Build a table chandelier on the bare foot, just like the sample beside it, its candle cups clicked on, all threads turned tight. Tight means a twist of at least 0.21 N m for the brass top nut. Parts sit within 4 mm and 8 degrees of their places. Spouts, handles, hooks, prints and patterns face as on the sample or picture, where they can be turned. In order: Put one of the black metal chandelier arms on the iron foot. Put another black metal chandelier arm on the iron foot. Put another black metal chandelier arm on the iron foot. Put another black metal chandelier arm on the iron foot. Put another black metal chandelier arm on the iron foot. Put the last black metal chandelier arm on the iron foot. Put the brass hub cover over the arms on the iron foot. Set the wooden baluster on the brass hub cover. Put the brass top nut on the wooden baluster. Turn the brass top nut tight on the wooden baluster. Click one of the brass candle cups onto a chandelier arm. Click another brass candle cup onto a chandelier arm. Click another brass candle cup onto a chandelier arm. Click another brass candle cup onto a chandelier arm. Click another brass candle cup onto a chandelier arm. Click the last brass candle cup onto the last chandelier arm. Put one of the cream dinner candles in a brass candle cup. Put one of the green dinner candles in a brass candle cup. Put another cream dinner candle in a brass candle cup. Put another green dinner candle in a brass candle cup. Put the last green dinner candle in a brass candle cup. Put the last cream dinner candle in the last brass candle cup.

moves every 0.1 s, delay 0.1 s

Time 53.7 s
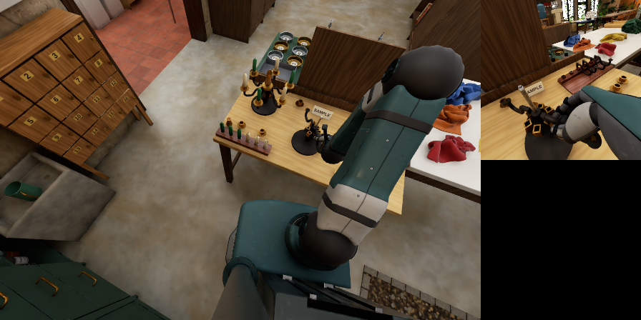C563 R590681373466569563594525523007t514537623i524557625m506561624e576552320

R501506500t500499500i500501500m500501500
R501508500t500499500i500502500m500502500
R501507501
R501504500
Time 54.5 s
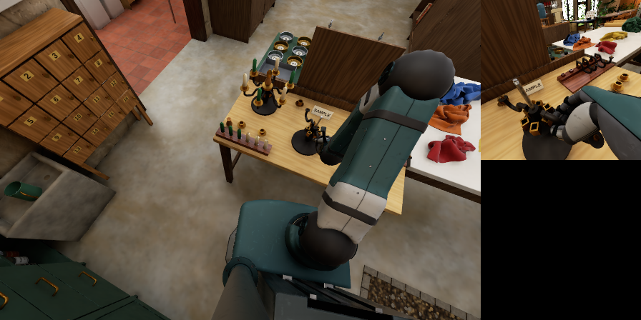C563 R591685373466570563594525523010t514536624i524559624m506561624e577555322

hold
hold
Rt500497500i500503500m500502500
Rm500503500
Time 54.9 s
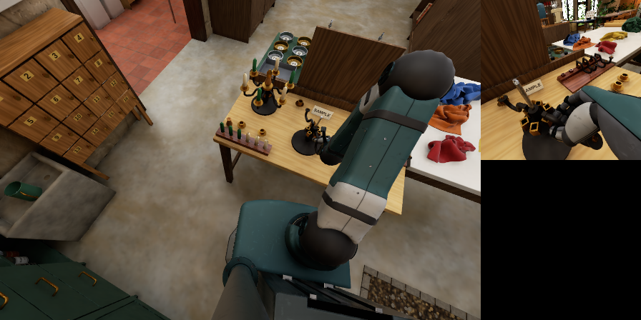C563 R591685373466570563594525523014t515532624i524562624m506562625e577555322

hold
R500501499498500500500i500501501
R501501498496499501500t500499501
R502502498491498502500
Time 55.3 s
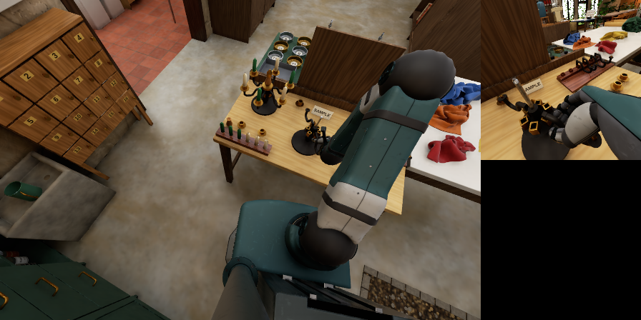C563 R591685372466571561594526522019t515530624i524564625m506564625e577555322

R502504497487497503500
R502505496483497504500t501499500m500500501
R503506495480496506500
R504506495479495507500
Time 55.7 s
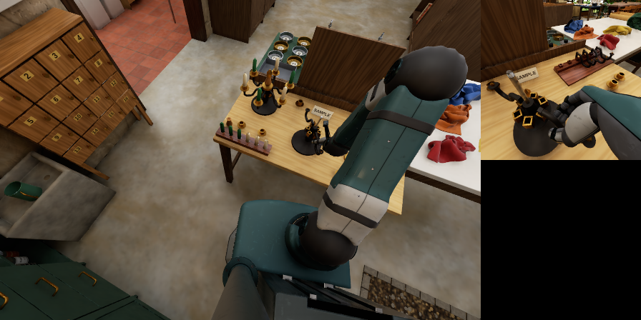C563 R591688370458581540591537519020t515529624i524564625m506565625e577551318

R504507495479494507500
R504508495480494508500i500501500
R503508494481495508500
R503507495483495508500
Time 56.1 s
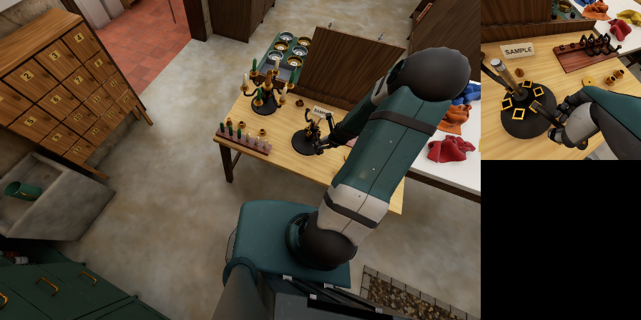C563 R592691367447584511585552513021t515529624i524565625m506564626e579553319

R503506496486496507500
R502504497490497505500
R501503498494498503500
R500501499
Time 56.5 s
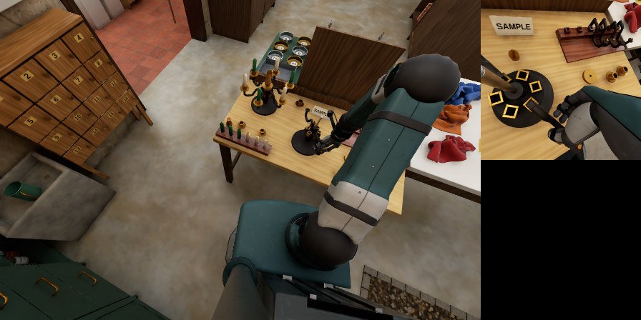C563 R593693365440580495580560508021t515529624i524565625m506564626e581557322

hold
R500500500500500500500
R500500500
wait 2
R500502500500499500500
R499504501
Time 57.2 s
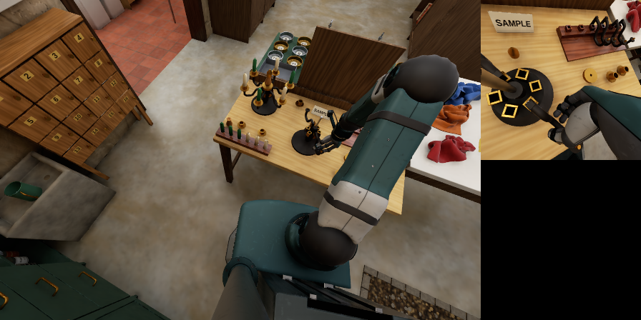C563 R593693365440580494580560508021t515529624i524565625m506564626e581558322

R499503501500499500500
hold
hold
Rt500505500i500495500m501495500
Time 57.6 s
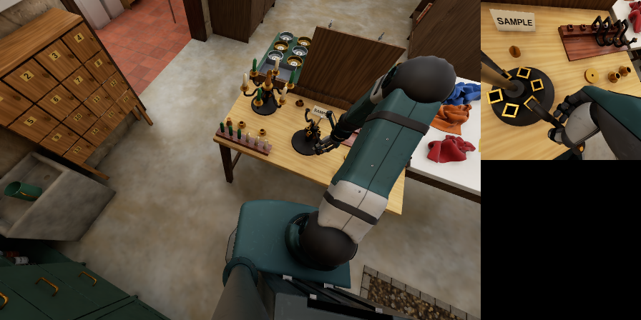C563 R593694365440580494579560509021t515529624i524565625m506564626e581558323

hold
Ri500495500m500494500
Rt500504500i500495500m500494500
Rt500504500i500495500m500494500
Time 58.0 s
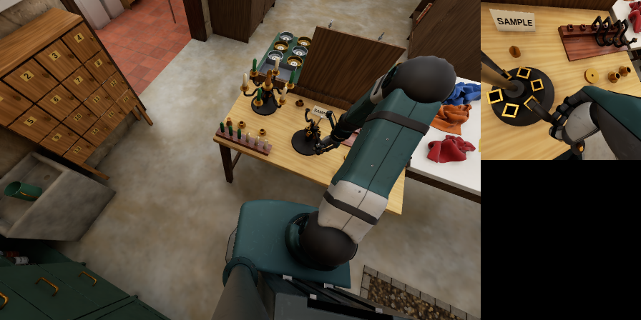C563 R593694365440580494579560509010t515534624i524559626m507558626e581558323

Rt500499500i500494500m500499499
Ri500494500
Rt500509498i499497499m499494498
Rt501518495i498495497m499491497
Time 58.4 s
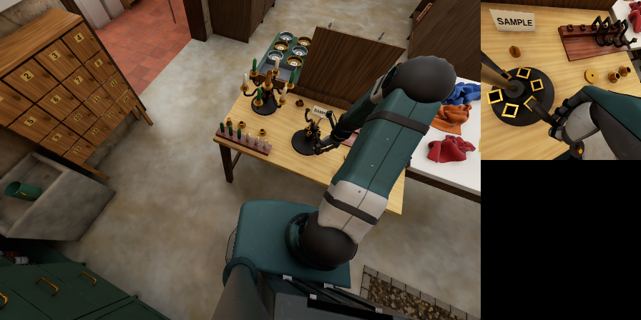C563 R593694365440580494579560509008t515532625i525555626m506556625e581558323

hold
Ri498494497m500491496
hold
Rm499491496
hold
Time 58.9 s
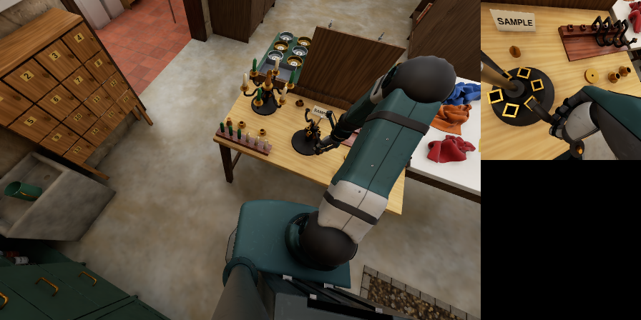C563 R593694365440580494579560509006t515534625i523555625m507556626e581558323

hold
R501494499
R501487499
R500481500500497500500
R499477501500492500500
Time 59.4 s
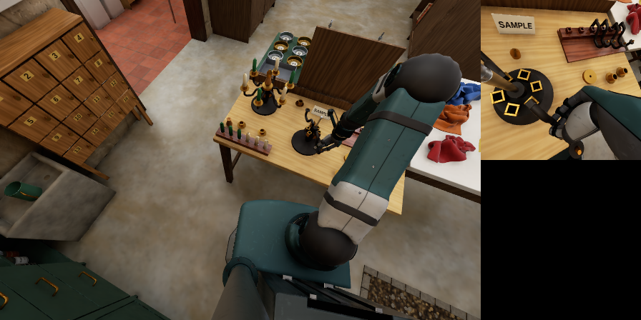C563 R593690365440580493579560509006t515534625i523556625m506555626e581556321

R499475502500483500500t502519494i499493498m500491496
R499474503500473500500t501520492i499492497m499490495
R498473504500467500500t501522492i498490497m499489495
R496473504500464500500t501521492i498490496
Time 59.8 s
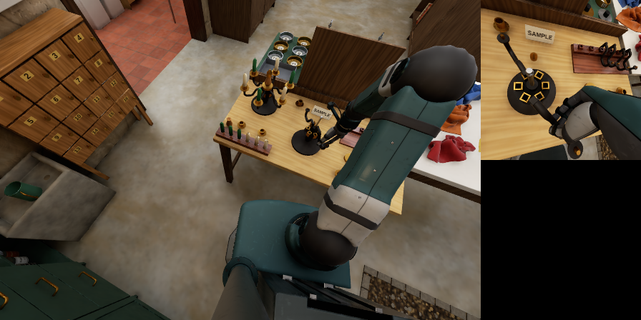C563 R592678365447580472570560538006t516535625i524556626m506555626e577549316

R495473504500463500500
R494473504500464500500
R492474505500464500500
R490475506500464500500
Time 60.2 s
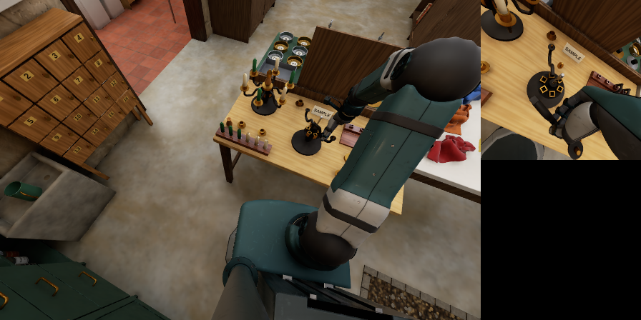C563 R590666366471580448540559570005t516535625i524556625m506555626e572544313

R486477506500464500500
R483480506500463500500
R480486507500463500500
R478491509500464500500
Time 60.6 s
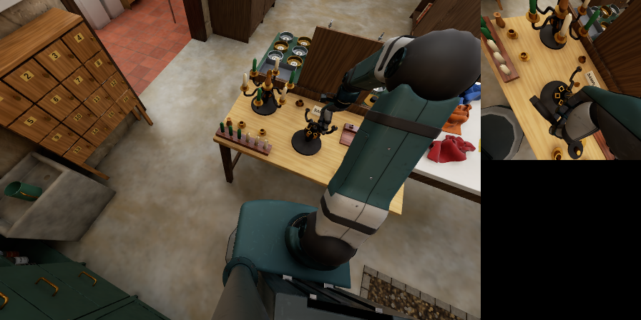C563 R585658368499581441502559581005t516535625i524556625m506555626e568542312

R477495510500464500500
R477498511500464500500t500520492m499488494
R479499513500464500500
R481499515500464500500
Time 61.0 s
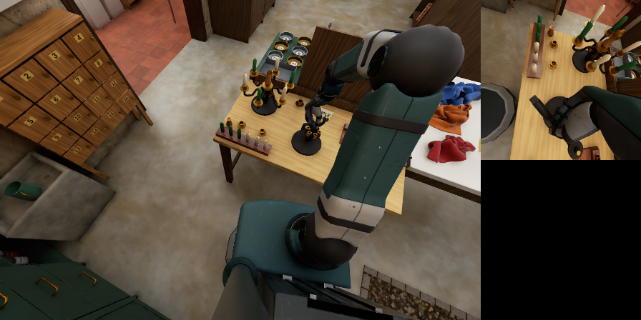C563 R577656373531581449460559570006t516535625i524556625m506555626e561541313

R484500517500464499500
R486500519500464500500
R490499521500464500500
R493501522501464500500
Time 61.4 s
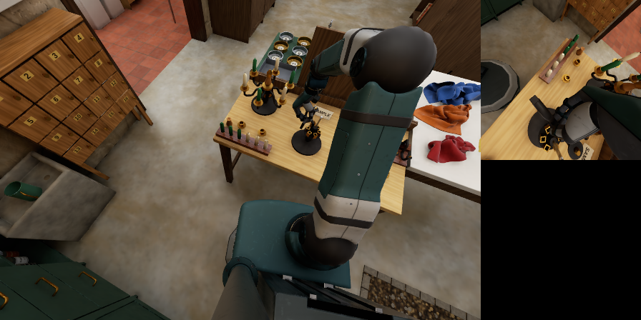C563 R570656383555580477427560533005t516535624i524556625m505555626e556544318

R496507521501464499500
R497514519500464499500
R498520515500464499500
R499525510501463499500t499521493i498491497
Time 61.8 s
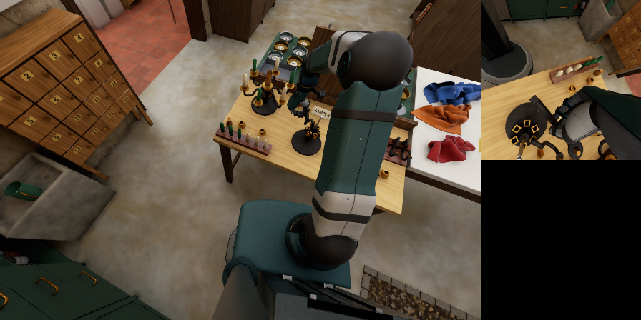C564 R569661392560580510421561490005t516535624i524556625m505555626e554549323

R500527505501463499500
R501528502500464499500
R502530501500464499500
R502530500501464499500
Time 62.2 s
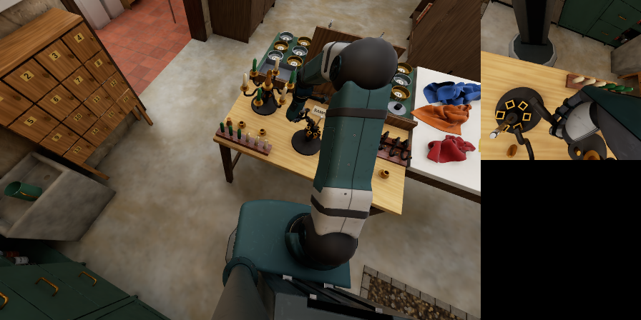C563 R569674395546579541439562450006t515535625i524556626m505555626e554554327

R502527499501467499500
R502524499500472499500
R502518500500481499500
R501512499500489500500
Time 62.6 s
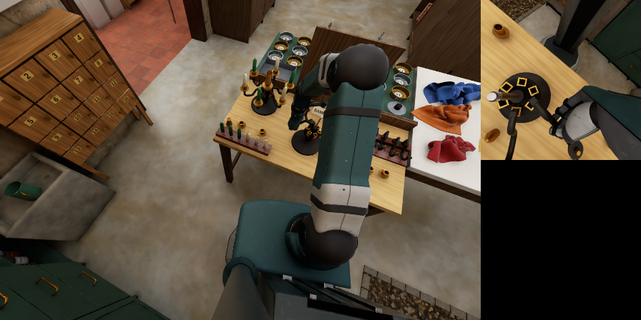C564 R569685396527578557465563430006t515535625i524556626m505555626e556559331

R500505499
R500501500500499500500
hold
hold
hold
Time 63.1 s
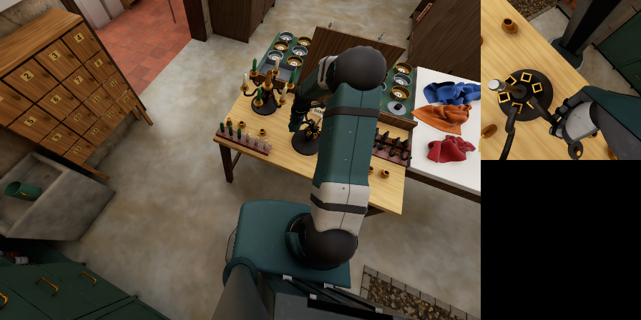C563 R569686396525578558468563429006t515535625i524556626m505555626e556560331

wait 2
R500500499500498500500
R500500499499496500500
R500501498498494500500
R499502498498493500500
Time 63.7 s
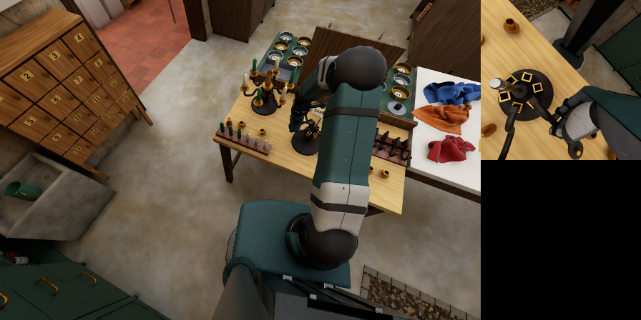C563 R568686396522578558471562427006t515535625i524556626m505555626e556560331

R499504499499495500500
R500505500t498521492
R500504500
hold
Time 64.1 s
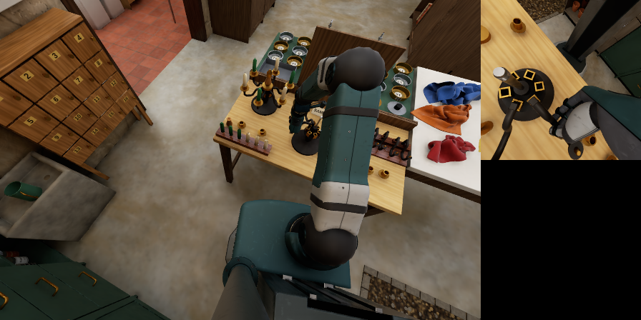C563 R568688395519579558475561425006t515535625i524555626m505555626e556561332

hold
hold
hold
R501500500
R501500501
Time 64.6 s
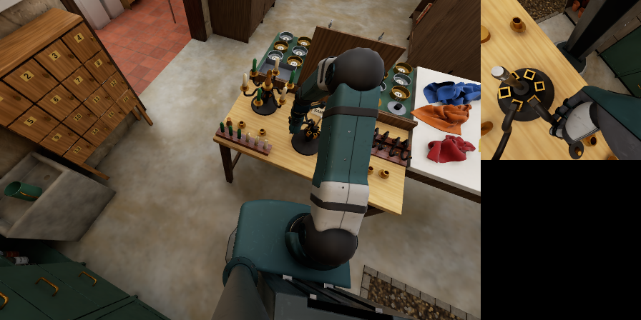C563 R568689395519579558475561425005t514535625i524555626m505555626e556561332

R501500502
hold
hold
R499499499500499500500
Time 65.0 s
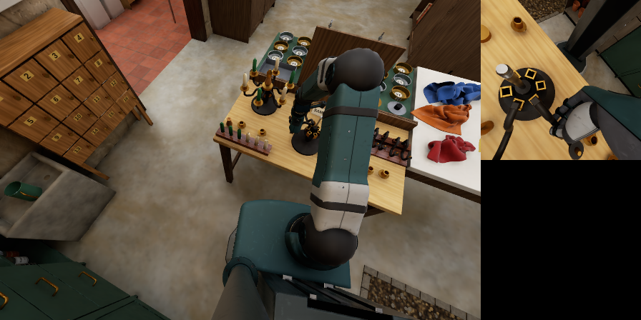C563 R569689396519579558475561425005t514535625i524555626m505555626e556561332

R498499498
R498500497t499520492m500487493
R499500498
R500500499
